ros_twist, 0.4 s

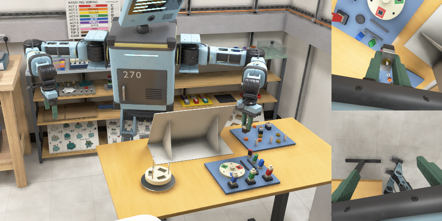R 304 -431 225, 0 -1 -100, -81 -58 1, 110. L 358 524 216, 0 1 -100, -74 -67 -1, 21. Base. Camera 1931 187 1074, -89 -3 -45, -4 100 2

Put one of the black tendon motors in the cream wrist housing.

right_twist: {linear: {x: 0.000, y: 0.000, z: 0.000}, angular: {x: 0.00, y: 0.00, z: 0.00}}
right_gripper: {position: 0.110}
left_twist: {linear: {x: 0.127, y: -0.245, z: -0.003}, angular: {x: 0.01, y: 0.00, z: -0.13}}
left_gripper: {position: 0.012}
cmd_vel: {linear: {x: 0.000, y: 0.000}, angular: {z: 0.000}}
